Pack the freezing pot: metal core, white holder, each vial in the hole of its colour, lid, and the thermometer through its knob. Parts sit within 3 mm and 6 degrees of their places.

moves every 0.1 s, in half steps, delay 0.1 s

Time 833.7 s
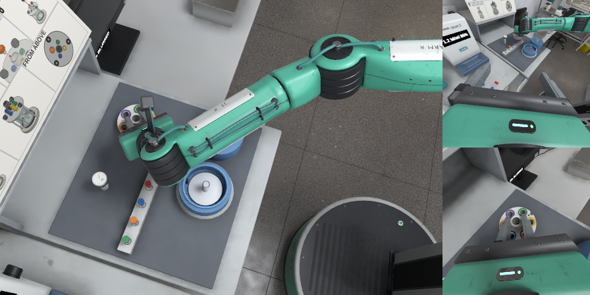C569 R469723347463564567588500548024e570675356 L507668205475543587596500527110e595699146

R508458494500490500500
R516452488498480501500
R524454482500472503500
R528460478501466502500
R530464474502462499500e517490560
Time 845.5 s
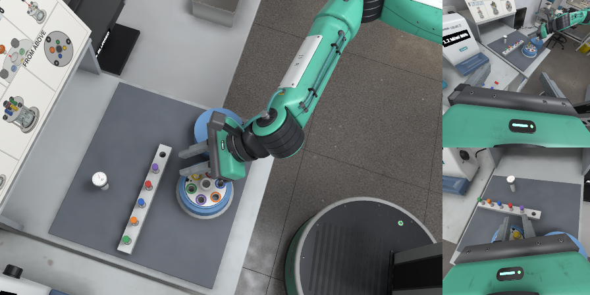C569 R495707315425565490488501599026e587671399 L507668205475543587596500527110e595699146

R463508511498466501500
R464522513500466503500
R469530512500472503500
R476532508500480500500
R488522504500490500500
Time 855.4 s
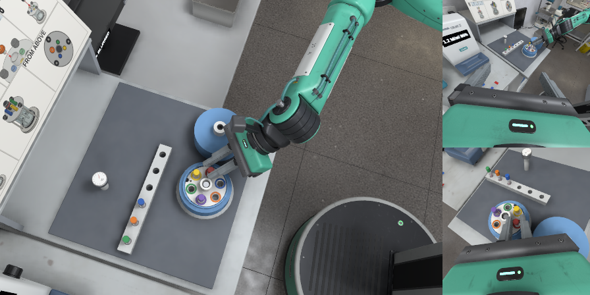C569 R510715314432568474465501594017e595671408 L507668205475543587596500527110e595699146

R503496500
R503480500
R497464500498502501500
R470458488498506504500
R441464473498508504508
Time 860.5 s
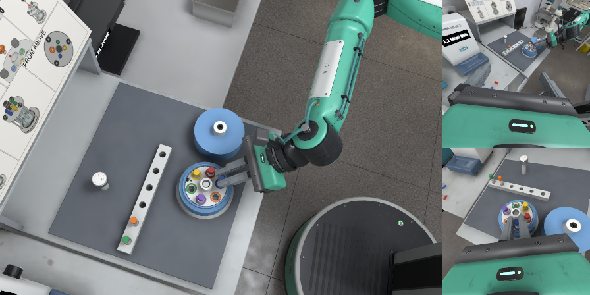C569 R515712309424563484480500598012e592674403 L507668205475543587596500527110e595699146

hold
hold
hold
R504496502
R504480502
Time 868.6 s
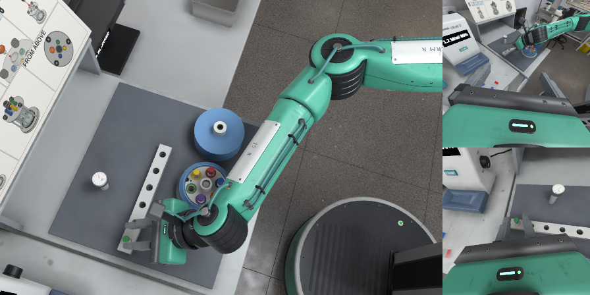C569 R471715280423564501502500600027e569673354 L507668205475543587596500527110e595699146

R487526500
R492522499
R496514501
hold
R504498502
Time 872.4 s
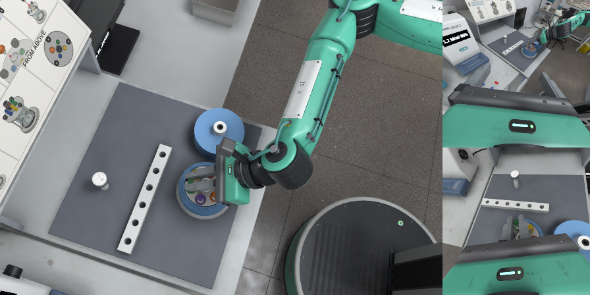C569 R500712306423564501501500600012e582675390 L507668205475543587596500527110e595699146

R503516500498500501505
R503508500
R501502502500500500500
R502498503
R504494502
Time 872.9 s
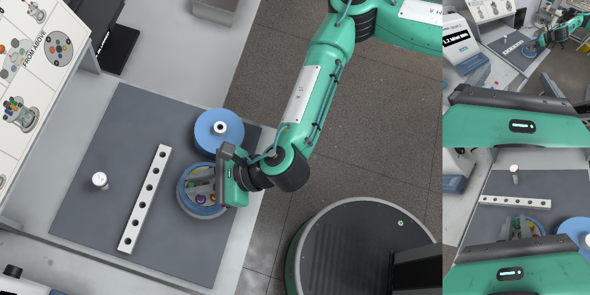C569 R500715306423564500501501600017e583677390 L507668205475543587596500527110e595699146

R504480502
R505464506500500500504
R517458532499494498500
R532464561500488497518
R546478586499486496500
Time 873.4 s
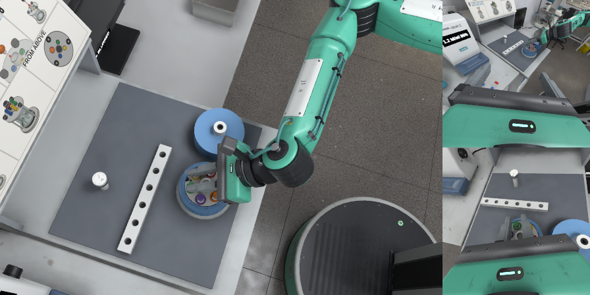C569 R501709308423564499499501600021e583673393 L507668205475543587596500527110e595699146

R552492596499484496514
R553504598501482494500
R551508592501482494500
R542512576501486494500
R533514558500490497500
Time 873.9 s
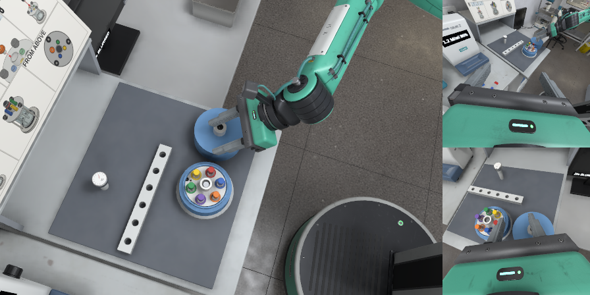C569 R513708332427567488485501599052e603667417 L508668205475543587596500527110e595699146

R517510532
R507504512
hold
hold
hold
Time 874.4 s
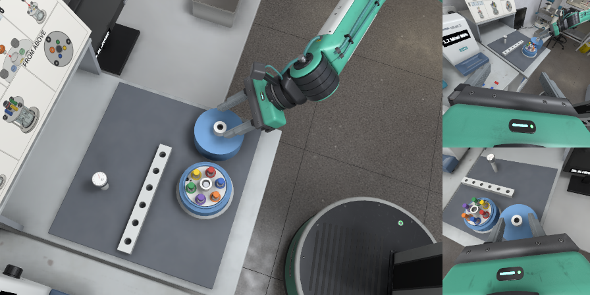C569 R517710340428568485480501598052e611666423 L507668205475543587596500527110e595699146

hold
R503498500
R502498499
hold
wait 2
R497514500
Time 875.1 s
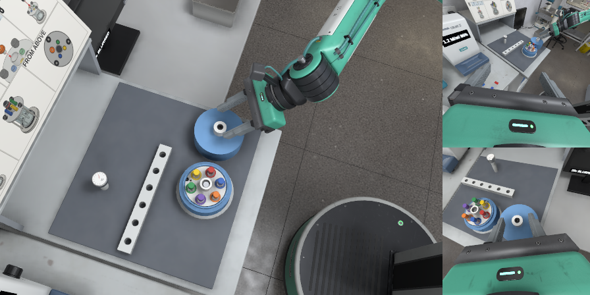C569 R517710339428568485480501598052e611666423 L507668205475543587596500527110e595699146

R492530499
R489538499
R492532499
R497518500
hold
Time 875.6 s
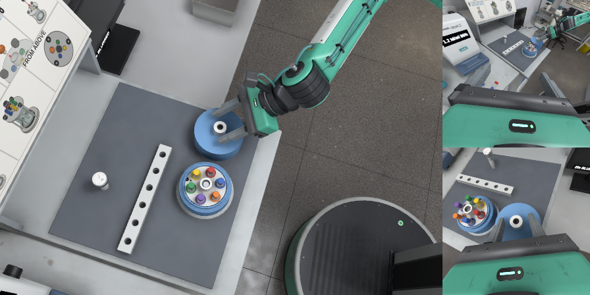C569 R515717339428568485480501598052e609670421 L507668205475543587596500527110e595699146

hold
R503498500500500500469
hold
R501498502
hold
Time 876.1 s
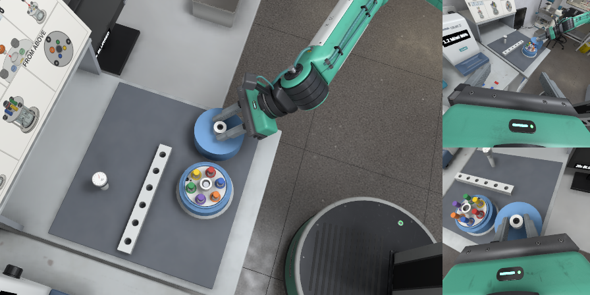C569 R515717339428568485480501598027e609670421 L507668205475543587596500527110e595699146

R501496502
R501484502
R503468500
R502442493
R501420484
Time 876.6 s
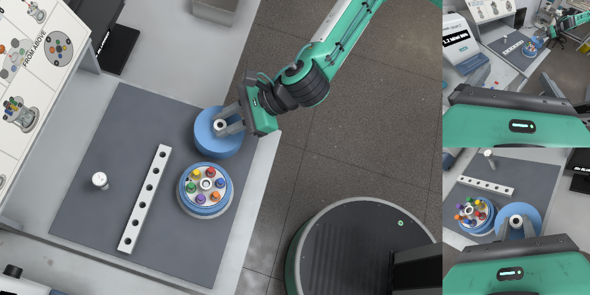C569 R515713339429568485480501598028e609669421 L507668205475543587596500527110e595699146

R495414468
R490424452
R486452430
R482478415
R483494410
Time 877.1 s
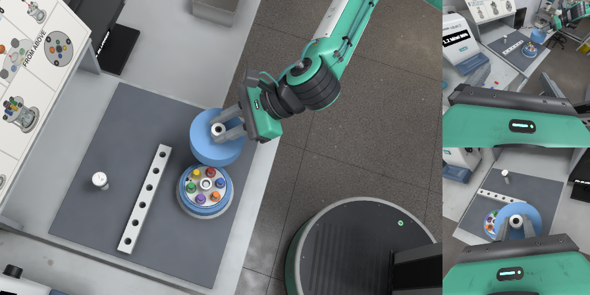C569 R512697326429569485480501598028e600661416 L507668205475543587596500527110e595699146

R482496412
R486500430
R492504448
R498504474
hold
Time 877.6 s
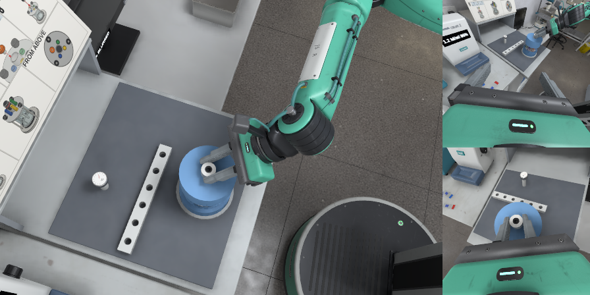C569 R508697307429568485480501598028e586663401 L507668205475543587596500527110e595699146

hold
hold
R503514500
R503532500
R502540503
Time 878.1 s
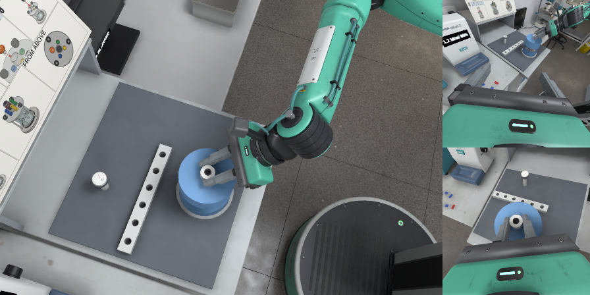C569 R507700307429568485480501598028e585664400 L507668205475543587596500527110e595699146

R502538503500498500500
R504530502
R504522502
R503510500
hold
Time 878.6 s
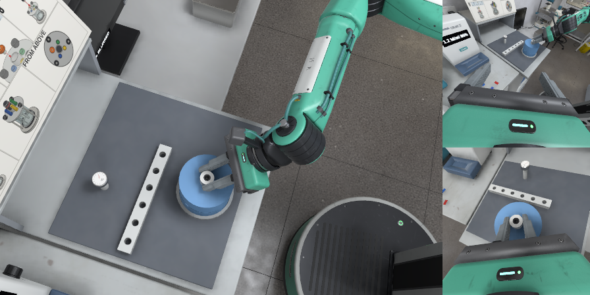C569 R508708307429568485480501598028e587669400 L507668205475543587596500527110e595699146

hold
R502500503500500500513
hold
hold
R503498500
R503484500
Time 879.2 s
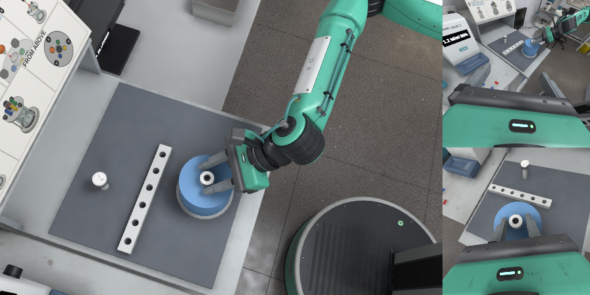C569 R508708307429569485480501598041e587669400 L507668205475543587596500527110e595699146

R503462500
R484450502
R455454504500500503500
R428468505498500504504
R411484506499500506500
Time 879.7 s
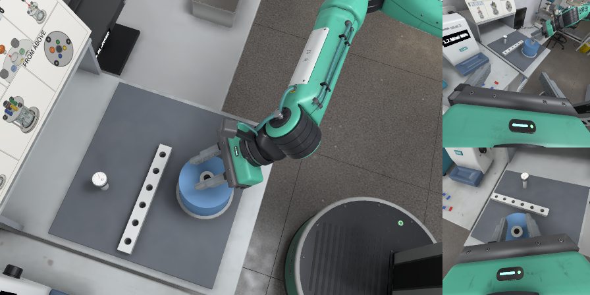C569 R501699308428568485479501598041e585664399 L508668205475543587596500527110e595699146

R404494507498500507503
R402498508499500508500
R402506508499500508504
R404516507499500508500
R411530506498500507500
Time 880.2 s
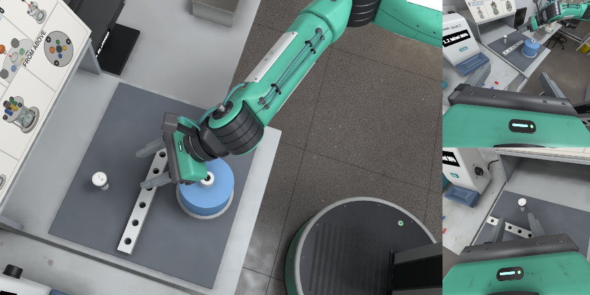C569 R475700309425564484480501598052e578663389 L507668205475543587596500527110e595699146

R419544507499500506500
R432550507
R451546505500500503500
R474532502
R492514503500500503500
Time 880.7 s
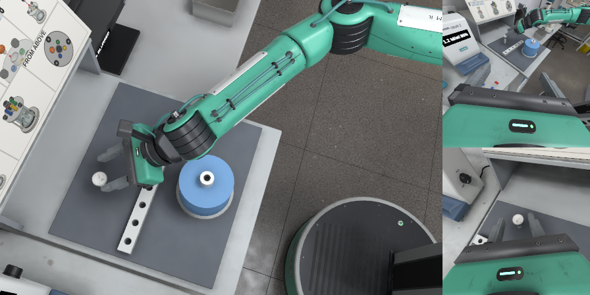C569 R457711310423561483479501598052e573667376 L507668205475543587596500527110e595699146

hold
hold
hold
hold
R494512499498502501500
R488524497
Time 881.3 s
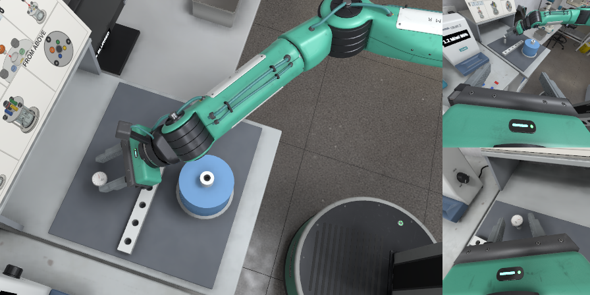C569 R456712310422560483479501598052e573669375 L507668205475543587596500527110e595699146

R486532495500502500500
R490526500
R497514500
hold
R504498502
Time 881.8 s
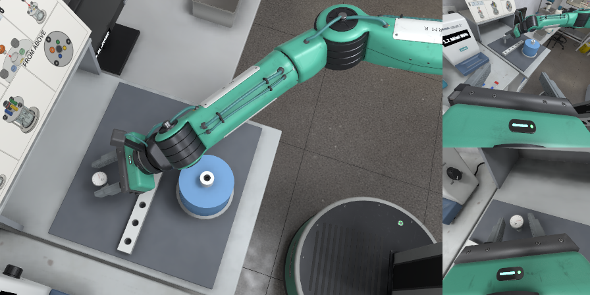C569 R453719309422560484481501598052e572672370 L507668205475543587596500527110e595699146

R504498502500500500475
hold
hold
hold
R502494503
R502480503
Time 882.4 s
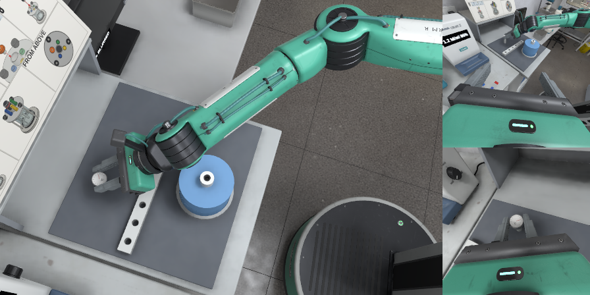C569 R453719309422560484481501598031e572672370 L507668205475543587596500527110e595699146

R504462502
R503438500
R506424501
R527418499
R550420499
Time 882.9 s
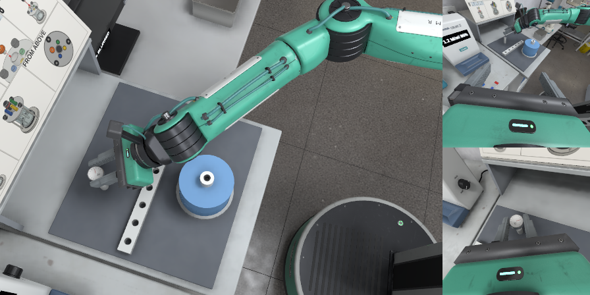C569 R453708309422560484481501598031e571666372 L507668205475543587596500527110e595699146

R571426500
R587438498
R599460497
R606480496
R609494496
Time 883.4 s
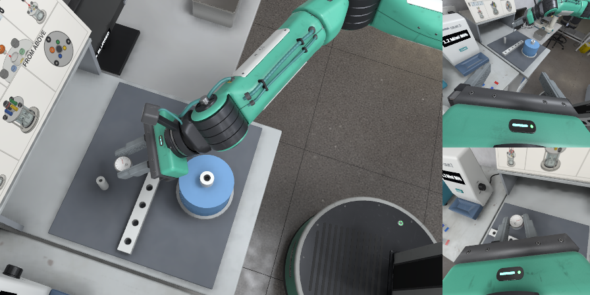C569 R471691308422560484481501598031e576660387 L508668205475543587596500527110e595699146

R609498496
R609502496
R604504497
R590506498
R569506497
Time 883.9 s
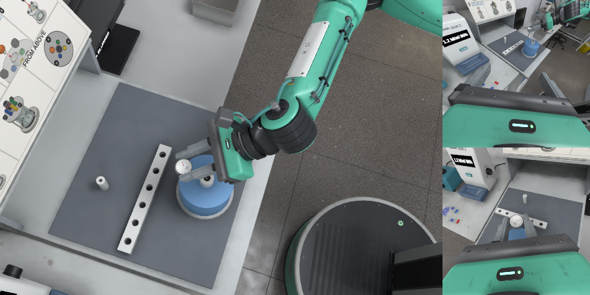C569 R499690307422560484481500598031e584662399 L507668205476543587596500527110e595699146

R537504499
R514502499
hold
hold
R504502505
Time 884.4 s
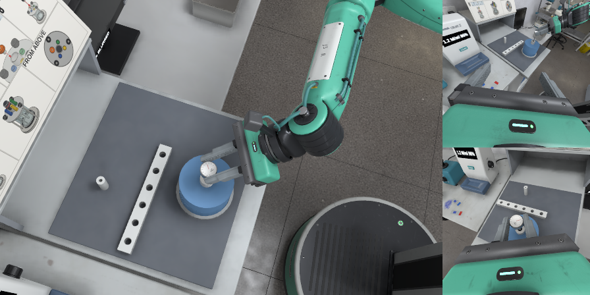C569 R508691307422561484481501598031e586663401 L507668205475543587596500527110e595699146

R504508505
R504520505
R502528503
R501532502
R501530502
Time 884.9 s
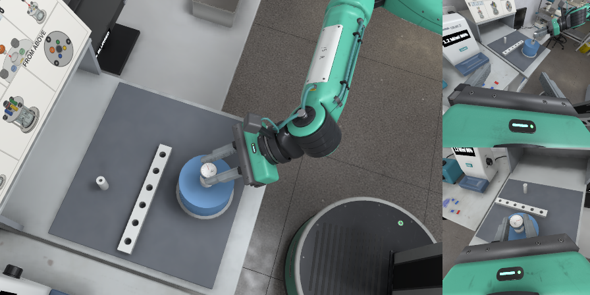C569 R508695307422561484481501598031e587665401 L507668205475543587596500527110e595699146

R503528500
R504526502
R502522503
R501516502
hold
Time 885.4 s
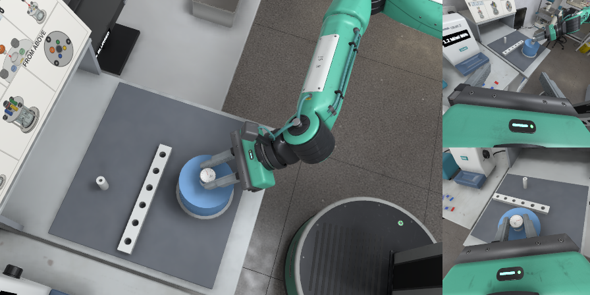C569 R508703307422560484481501598031e588669401 L507668205475543587596500527110e595699146

R503502500
hold
hold
R504500502498500501513
hold
hold
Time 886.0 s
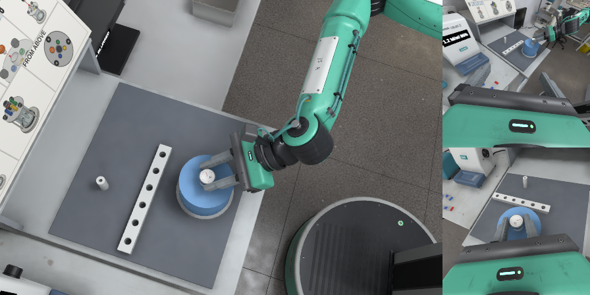C569 R508704307422560484481501598044e588670401 L507668205475543587596500527110e595699146

hold
R507486502
R512462503
R529442508500500500514
R551430511
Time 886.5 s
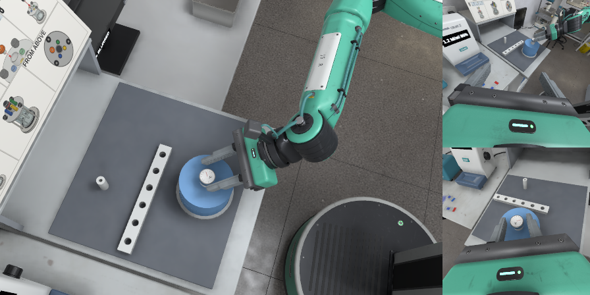C569 R509699308422560484481501598045e588669402 L507668205475543587596500527110e595699146

R567428514500500500518
R575432515
R568442513500500500508
R554454511
R536472507
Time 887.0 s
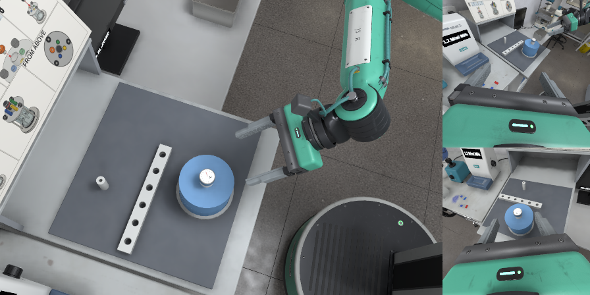C569 R526683311421560484480501598080e592660408 L508668205475543587596500527110e595699146

R519486505
hold
hold
hold
hold
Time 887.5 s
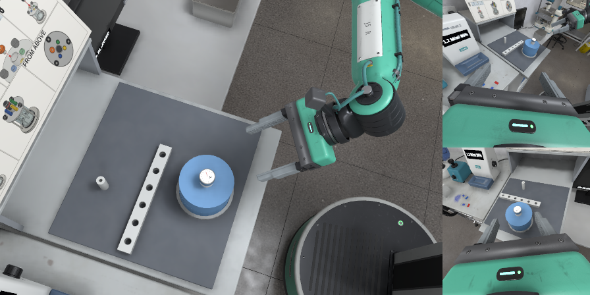C569 R529680311422560484481501598080e593658410 L507668205475543587596500527110e595699146

hold
hold
hold
hold
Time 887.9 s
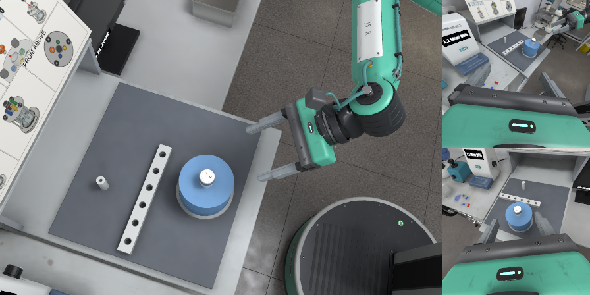C569 R529680311422560484481501598080e593658410 L507668205475543587596500527110e595699146

hold
hold
hold
R501498502
done
